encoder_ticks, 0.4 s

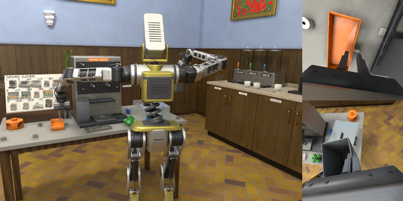R joints 121 66 -104 98 106 -68 -3, 520 -286 383, 47 32 -82, 57 -82 1, 3. L joints 85 74 -119 55 110 -62 -9, 378 621 65, 0 0 -100, 25 -97 0, 26. Torso joints 405. Base. Camera -1352 245 565, 96 -16 -21, -16 -99 2
3423,2794,866,3159,3250,1279,2018,3,3020,2890,695,2679,3296,1339,1947,26,405,0,0,2048

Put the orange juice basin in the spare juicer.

3423,2794,866,3158,3251,1279,2018,0,3007,2880,696,2668,3304,1348,1947,26,405,0,0,2048
